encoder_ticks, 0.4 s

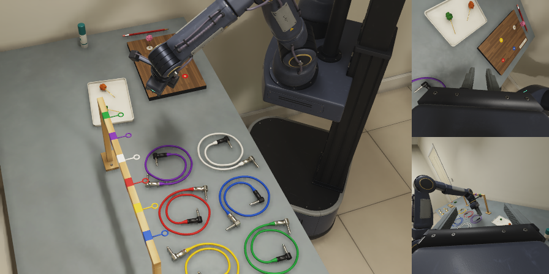R joints -20 19 -3 94 75 64 83, 450 66 1230, 5 100 -7, 98 -6 -16, 110. L joints 26 19 -25 90 26 70 113, 402 449 945, 27 -44 -85, -17 -90 41, 26. Torso joints 468. Camera -100 1527 2055, 21 -63 -75, -94 -35 4
1817,2261,2009,3121,2897,2774,2997,110,2345,2262,1763,3071,2345,2845,3328,26,468

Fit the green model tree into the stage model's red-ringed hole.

1817,2260,2009,3121,2897,2775,2997,110,2227,2402,1721,2928,2228,2814,3583,26,468
